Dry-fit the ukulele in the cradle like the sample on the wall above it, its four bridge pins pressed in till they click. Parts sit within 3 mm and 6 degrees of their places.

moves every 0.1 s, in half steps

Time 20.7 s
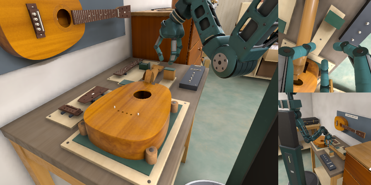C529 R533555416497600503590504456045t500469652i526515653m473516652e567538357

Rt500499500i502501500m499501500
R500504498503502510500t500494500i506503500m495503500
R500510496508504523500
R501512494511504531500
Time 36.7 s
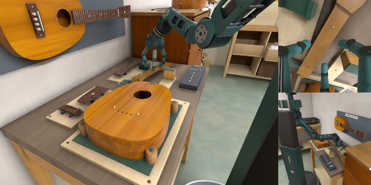C529 R519574446495600493583500444070t500457653i538522653m462522652e558523379

R502508504
R505516509502500498500
R503522506
R500526502
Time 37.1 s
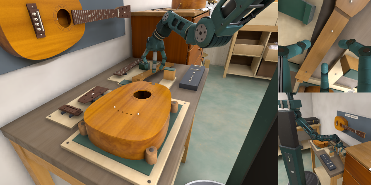C529 R520578448496600493583500444070t500457653i538522653m462522652e558523379

R498526498
R498520498
R500510498
hold
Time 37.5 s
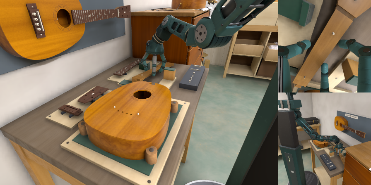C529 R520581447495600493583500444070t500457653i538522653m462522652e558523379

hold
R500500500
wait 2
Rt500503500i497499500m502499500
Rt500508500i493496500m507496500
Rt500512500i490494500m510494500
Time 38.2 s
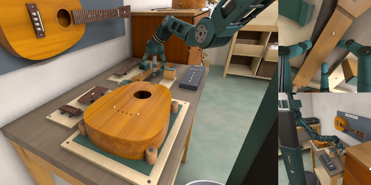C529 R520581447495600493583500444062t500461653i534520653m466520652e558523379

Rt500503499i496497499m504497499
Rt500501500i499499500m501500500
Ri497498500m504498500
Rt500505499i496498499m504498499
Rt500508499i491495498m509495498
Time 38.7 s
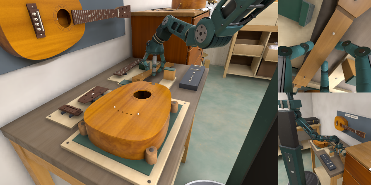C529 R520581447495600493583500444053t500464653i529517652m470517652e558523379

Rt500510498i491495497m510494497
Rm509495497
Rt500510497
Rm506496498
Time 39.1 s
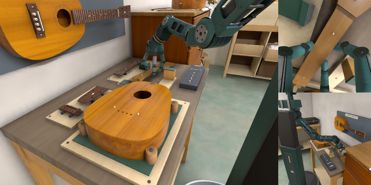C529 R520581447495600494583500444047t500465653i525515651m473515651e558523379

hold
R500498500
R500492500502498500500
R500482498504498500500
R500476496506498501500i495496498m505496498
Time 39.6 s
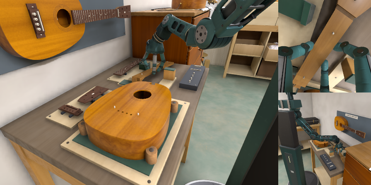C529 R520580447495600495583501445047t500465653i525515651m473515651e559524378

R500474496506498501500i496496498m505496498
R502476498504498500500i496496498m505495498
R500480500504498500500i496495498m504495498
R500490500i496495499m504495499
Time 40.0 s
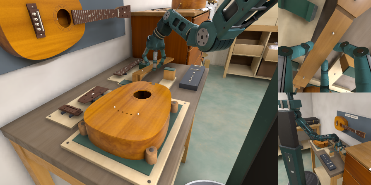C529 R520575447495600499584503446047t500465653i525515651m474515651e559525376

Ri496495499m504495499
Ri496495499m504495499
Ri496495498m504495498
Ri496495498m504494498
Ri497495498m504494498
R500496500i497495498m503494498
